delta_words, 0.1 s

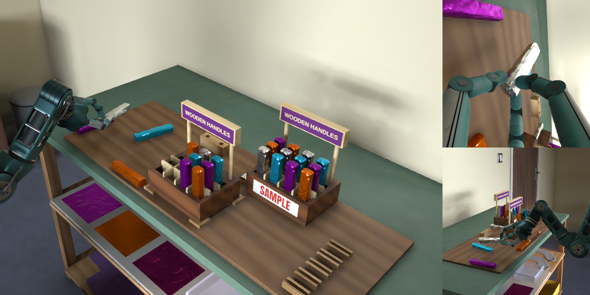R -347 716 1252, 49 50 71, 78 -62 -10, 19, tips 0 -23 152, 6 4 150, -20 12 152. Base. Camera 834, 1 55 84, 100 -2 0

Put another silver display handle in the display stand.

R right 30 up 17 near 37 ccw 9 tipright 17 close 15t500514493i494497496m517488490 B500500500
